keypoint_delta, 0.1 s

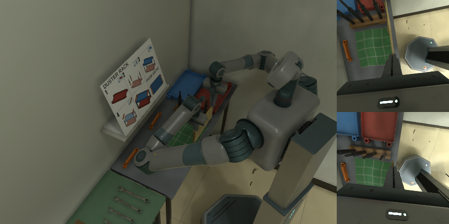R 248 1291 1308, -1 100 -1, 87 0 -50, 3. L 139 1286 1119, 14 96 26, 87 0 -49, 2. Base. Camera 1474, -1 72 69, 100 1 0

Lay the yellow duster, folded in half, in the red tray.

R555496547497500504505500500 L555497546497500504505500500 B500500500
